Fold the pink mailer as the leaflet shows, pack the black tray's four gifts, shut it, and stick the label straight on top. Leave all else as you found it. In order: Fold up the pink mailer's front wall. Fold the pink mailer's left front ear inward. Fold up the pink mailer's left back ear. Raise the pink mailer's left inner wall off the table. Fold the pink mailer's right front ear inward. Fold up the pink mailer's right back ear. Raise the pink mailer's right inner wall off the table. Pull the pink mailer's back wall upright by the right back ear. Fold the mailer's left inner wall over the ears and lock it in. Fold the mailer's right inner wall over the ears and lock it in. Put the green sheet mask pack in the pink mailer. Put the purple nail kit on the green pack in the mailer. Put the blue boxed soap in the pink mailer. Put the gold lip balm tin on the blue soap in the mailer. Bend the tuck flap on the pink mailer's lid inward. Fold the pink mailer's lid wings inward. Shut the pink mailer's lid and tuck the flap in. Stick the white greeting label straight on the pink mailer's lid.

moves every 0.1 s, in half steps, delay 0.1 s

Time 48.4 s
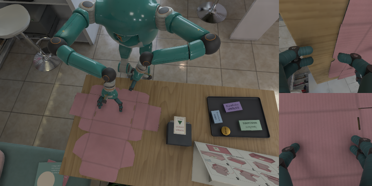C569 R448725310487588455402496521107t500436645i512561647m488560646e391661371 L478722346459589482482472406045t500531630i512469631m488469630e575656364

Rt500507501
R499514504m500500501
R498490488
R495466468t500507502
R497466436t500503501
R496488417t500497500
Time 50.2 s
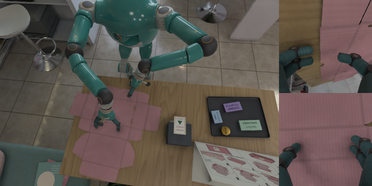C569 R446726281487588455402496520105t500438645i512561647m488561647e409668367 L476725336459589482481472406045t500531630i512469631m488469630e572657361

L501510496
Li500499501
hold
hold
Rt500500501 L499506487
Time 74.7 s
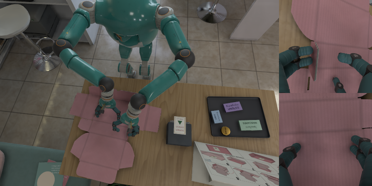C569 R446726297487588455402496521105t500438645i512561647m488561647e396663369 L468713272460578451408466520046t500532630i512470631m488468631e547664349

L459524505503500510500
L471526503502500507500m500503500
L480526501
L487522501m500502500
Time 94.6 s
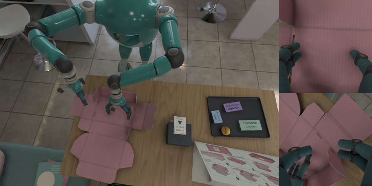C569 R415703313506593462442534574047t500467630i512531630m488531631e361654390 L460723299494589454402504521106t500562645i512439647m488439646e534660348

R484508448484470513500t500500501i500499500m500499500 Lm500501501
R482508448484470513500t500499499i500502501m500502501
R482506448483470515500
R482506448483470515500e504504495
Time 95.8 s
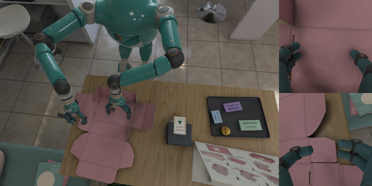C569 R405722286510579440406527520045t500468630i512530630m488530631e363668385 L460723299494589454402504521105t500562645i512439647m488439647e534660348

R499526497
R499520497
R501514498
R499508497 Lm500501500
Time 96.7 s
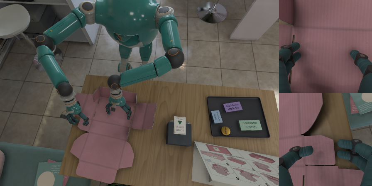C569 R405727286510579440406527520045t500468630i512530630m488530630e363671385 L460723299494589454402504521106t500562645i512439647m488439646e534660348

R508508501
R515508500m500501501
R519508497
R514508497
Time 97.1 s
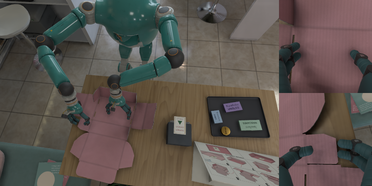C569 R407727286510579440406527520045t500468630i512530630m488531630e363671384 L460723299494588454402504521105t500562646i512439647m488439647e534660348

R508508497
R506506496
R506502496m500498502
R508498497500500500500
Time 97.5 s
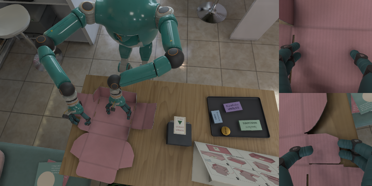C569 R408726286509580440406526520046t500468630i512530630m488533630e364670384 L460723299494588454402504521105t500562646i512439647m488439647e534660348

R506496496501500503500m500497501
R506494496500500504500m500495500 Lm500501500
R506490496500500506500m500494499
R508484497501500509500m500493499
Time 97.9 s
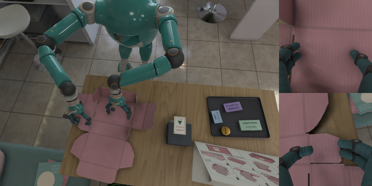C569 R408725286507580441405523521047t500468630i512530630m488535632e365670383 L460723299494589454402504521105t500562645i512439647m488439647e534660348

R510482496503500510500m500492498
R513480494504500512500
R518478492504500517500m500491497
R523476492503500519500
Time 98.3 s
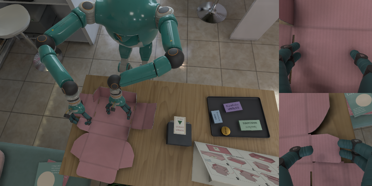C569 R409722286499582443403514521047t500468630i512530630m488534632e368667381 L460723299494589454402504520106t500562645i512439647m488439646e534660348

R527476491503498519500m500490497e540474479 Le488510497
R532478491503498520500m500490497
R529482492506500517500m500489497 Lm500501501
R498486499513500499500
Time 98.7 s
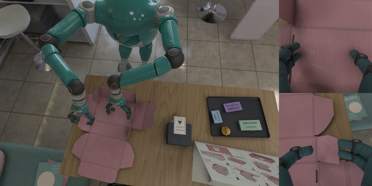C569 R414716285487582445402498521045t500468630i512530630m488531630e377662377 L460723299494588454402504520106t500562645i512439647m488439646e534660348

R468492505520500482500m500492498
R459506505520500478500
R471522503518498481500m500503501
R478530500517498483500m500506502
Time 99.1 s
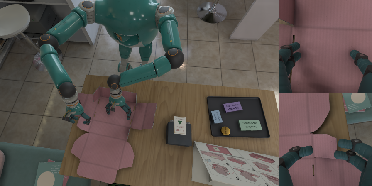C569 R409716286496590456402506521041t500468630i512530630m488523628e376662377 L460723299494588454402504520106t500562645i512439647m488439647e534660348

R481530499519498484500m500507502
R486530499519498484500
R492530499517496485500
R494528498517496485500
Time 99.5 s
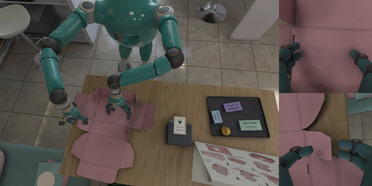C569 R405722287508595469403515521045t500468630i512530630m488530631e377667376 L460723299494588454402504520106t500562645i512439647m488439647e534660348

R496526499517498485500
R499518497512498492500 Lm500501500
hold
R499502497500500500500
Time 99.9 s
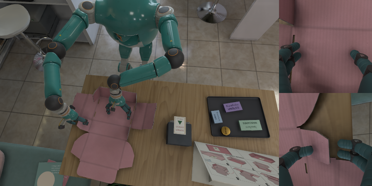C569 R405727287516596479404520520045t500468630i512530630m488530631e383671373 L460723299494589454402504520106t500562645i512439647m488439647e534660348

hold
hold
R505510493497500497500
R511518489496500494500
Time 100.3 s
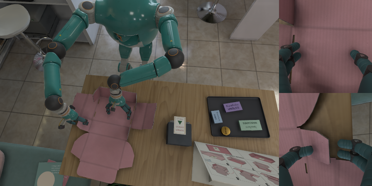C569 R405726287516596478404521520045t500468630i512530630m488530631e383671373 L460723299494589454402504520106t500562645i512439647m488439647e534660348

R519516490498500495500
R527506491
R529500492497500501500
R529496492493502502500
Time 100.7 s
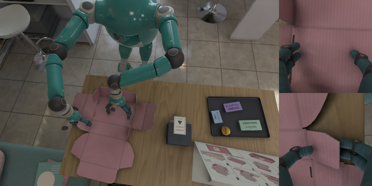C569 R410729285519595476405524520045t500468630i512530630m488530631e384673372 L460723299494589454402504520106t500562645i512439647m488439647e534660348

R524476493481506503500
R523456492472508506500
R529452492467508502500
R538460491467508497500
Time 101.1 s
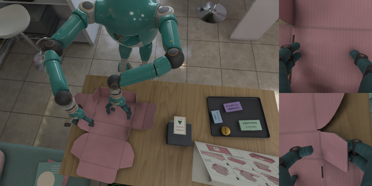C569 R416722284515591461405524520045t500468630i512531631m488530631e380669374 L460723299494589454402504520106t500562645i512439647m488439647e534660348

R542472491468508494500
R548484489470508490500
R550498488480506490500
R548510489491502490500
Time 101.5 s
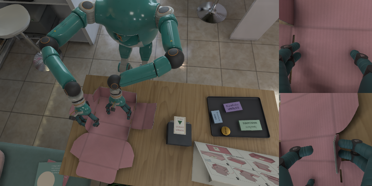C569 R426715282516578440408533519046t500468630i512531631m488532631e374666378 L460723299494588454402504520106t500562645i512439647m488439647e534660348

R541518488497500490500e517510490
R534524490499500491500m500498500e517510490
R523526492
R515524495m500497500
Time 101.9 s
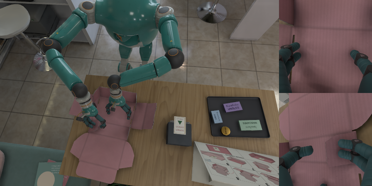C569 R435719280521576438410540518046t500468630i512531631m488531631e377668375 L460723299494589454402504520106t500562645i512439647m488439647e534661348

R506516496m500498499
Lt500501500
hold
hold
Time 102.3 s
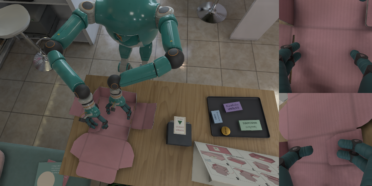C569 R436721280521576438410540519045t500468630i512531631m488529630e379670375 L460723299494589454402504520106t500562645i512439647m488439646e534661348

hold
R465480506500500504500t500496505i500509510m500512512
R432462514503500510500t500492511i500506510m500510513
R415468529507498509500t500492511m500510512 Lm500500501
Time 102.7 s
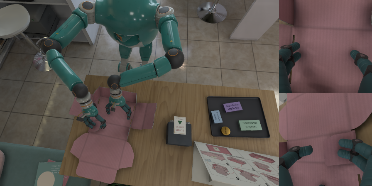C569 R431718281519576438409537519052t500466632i512535636m488535636e377669376 L460723299494589454402504520106t500562645i512439647m488439646e534660348

R422486544511494504500i500504504m500504504
R438490564516490493500t500498502 Lt500501501
R456488579521488485500t500498501m500500499 L503518499m500501500
R465484587523486479500t500499499 L500486494
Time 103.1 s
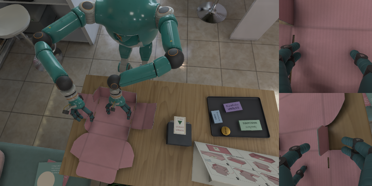C569 R416714293522581446408536517065t500459642i512540642m488541643e364665385 L460723299494589454402504520105t500562646i512439647m488439647e534660348

R469484589524486477500 L494456483
R468484591524486477500e450492562 L475454454501500496500
R468484591523486479500 L466482428503500497500t500499500m500499500
R469484583523486479500 L463504421503500497500t500499499
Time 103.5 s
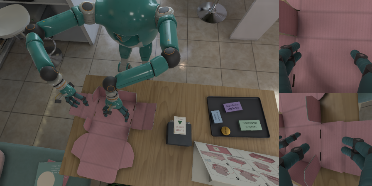C569 R409710313540584463414548515065t500458641i512541642m488541643e352664398 L457716292496590456402506521106t500563646i512439647m488440647e529659348

R472486577521486480500 L464508423503498499500
R473490580521486480500 L476516445
R472496586521486480500 L490526477
R477522575517490485500 L498530495
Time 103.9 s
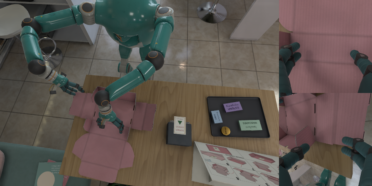C569 R403707331555581481420558515065t500458641i512541642m488541643e344664410 L451719278497591458402506520106t500562645i512439647m488439647e512665349

R486560552509496493500 L503526499
R493574527503498497500 L500520500
R496560509 L500516500
R497540490e502510490
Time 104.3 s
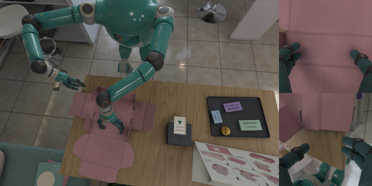C569 R400718341560579487423561516065t500458641i512541642m488541643e340667418 L451723278496590457402506520105t500562645i512439647m488439647e512667349

R495524474e509504478 L503516499t500500501
R494510461e513506467
R498504456 Lt500500501
R501498455
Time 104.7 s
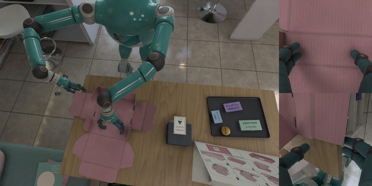C569 R400722336560579487423561516065t500458641i512541642m488541643e341669414 L451723278495590457402504520106t500562645i512439647m488439647e513667349

R505500461
R505502470
R502502484 L500514500
R500500494 L496490505501500496500
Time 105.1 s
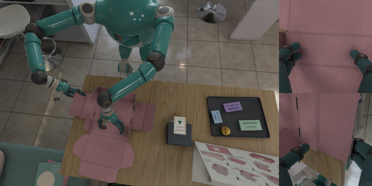C569 R400722328560579487422561516065t500458641i512541642m488541643e344671407 L451723278495590457402504520106t500562645i512439647m488439647e513667349

L491454512502500501500
L478440528502500512500
R500500500 L466464549503500525500
L459488559505498532500
